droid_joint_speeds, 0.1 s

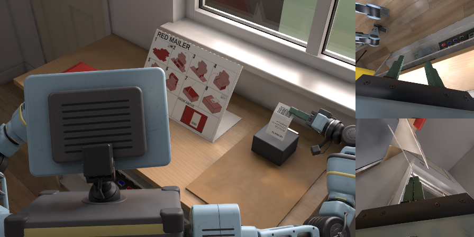R joints 65 66 7 68 131 -69 -20, 590 -565 189, 75 66 -5, -45 56 70, 0. L joints 124 27 -61 100 95 -112 -10, 507 104 128, -2 -11 -99, 100 9 -3, 51. Torso joints 238. Base. Camera -415 -144 1009, 77 -3 -64, -4 -100 0

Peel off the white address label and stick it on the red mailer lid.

[0.09, 0.17, -0.27, 0.49, 0.00, 0.20, 0.06, 1.00, 0.49, 0.14, -0.59, -0.21, 0.45, 0.51, 0.86, 0.56, 0.009, 0.000, 0.000, 0.00]
